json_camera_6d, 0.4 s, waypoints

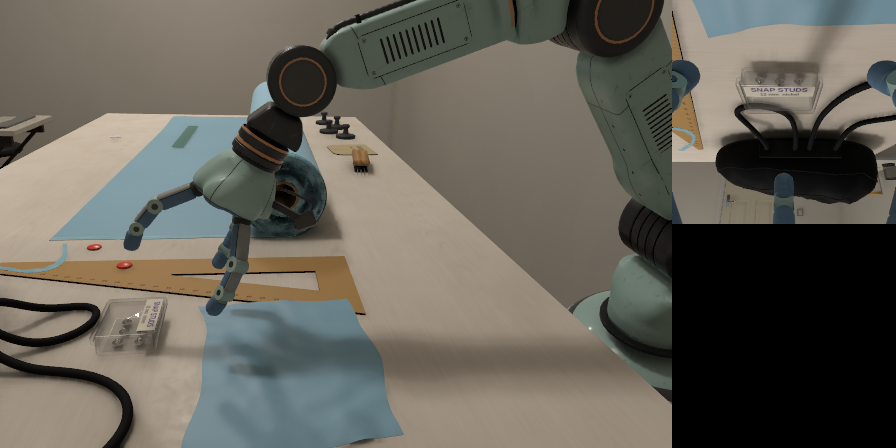R -171 51 638, -53 83 20, -28 6 -96, 125, tips 0 -71 147, 61 35 146, -61 35 146. Camera 355, 3 -94 -33
{"arm": {"position": [-0.171, 0.051, 0.638], "rotation": [0.804, 0.561, -0.198, -0.278, 0.060, -0.959], "gripper": 0.125, "thumb": [0.000, -0.071, 0.147], "index": [0.061, 0.035, 0.146], "middle": [-0.061, 0.035, 0.146]}}

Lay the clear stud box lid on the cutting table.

{"arm": {"position": [-0.232, 0.069, 0.638], "rotation": [0.801, 0.563, -0.204, -0.286, 0.059, -0.957], "gripper": 0.126, "thumb": [0.000, -0.071, 0.146], "index": [0.061, 0.035, 0.146], "middle": [-0.061, 0.035, 0.146]}}
